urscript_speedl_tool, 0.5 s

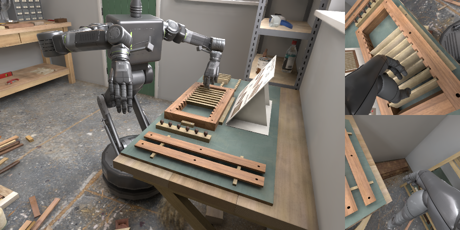R -140 347 735, 0 100 0, 20 0 -98, 96, tips 15 -12 123, 21 106 124, 4 106 125, -13 107 122, -28 104 102. L 232 463 1268, 13 94 30, 38 -33 86, 28, tips 15 -25 125, 24 -69 126, 6 -68 125, -10 -40 66, -21 -39 60. Base. Camera 1333, 2 47 88, 100 -5 0

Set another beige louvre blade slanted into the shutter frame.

speedl(in_tool([0.001, -0.001, 0.000, 0.00, 0.00, 0.00]), a=5) # right
rq_move(0) # right
set_thumb([0.000, 0.000, 0.000]) # right
set_index([0.000, 0.000, 0.000]) # right
set_middle([0.000, 0.000, 0.000]) # right
set_ring([0.000, 0.000, 0.000]) # right
set_little([0.000, 0.000, 0.000]) # right
speedl(in_tool([0.018, 0.219, 0.072, 0.24, 0.00, 0.00]), a=5) # left
rq_move(179) # left
set_thumb([0.000, 0.000, 0.000]) # left
set_index([0.000, 0.000, 0.000]) # left
set_middle([0.000, 0.000, 0.000]) # left
set_ring([0.000, 0.000, 0.000]) # left
set_little([0.000, 0.000, 0.000]) # left
set_base([0.000, 0.000, 0.000])
